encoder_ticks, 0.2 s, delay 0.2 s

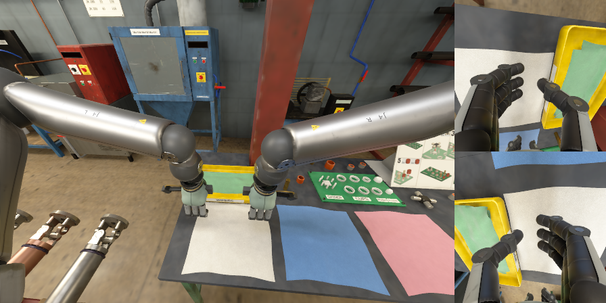R joints 123 20 -116 124 -63 7 10, 449 -65 84, 18 1 -98, -98 -2 -18, 20, tips 0 -20 145, 23 18 147, 0 18 147, -23 18 147. L joints 121 32 -114 130 -70 5 7, 441 134 85, 18 0 -98, 98 3 18, 20, tips 0 20 145, 23 -18 147, 0 -18 147, -23 -18 147. Torso joints 652. Base. Head 6 37. Camera 141 9 561, 79 8 -61, 10 -100 0
3443,2274,732,3460,1327,2132,2164,20,0,-20,145,23,18,147,0,18,147,-23,18,147,3420,2417,754,3531,1252,2102,2127,20,0,20,145,23,-18,147,0,-18,147,-23,-18,147,652,0,0,2048,2112,2472

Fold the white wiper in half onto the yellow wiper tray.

3429,2278,746,3500,1327,2147,2199,20,0,-21,145,23,18,147,0,18,147,-23,18,147,3411,2411,759,3565,1263,2126,2166,20,0,20,145,23,-18,147,0,-18,147,-23,-19,147,654,0,0,2048,2112,2472
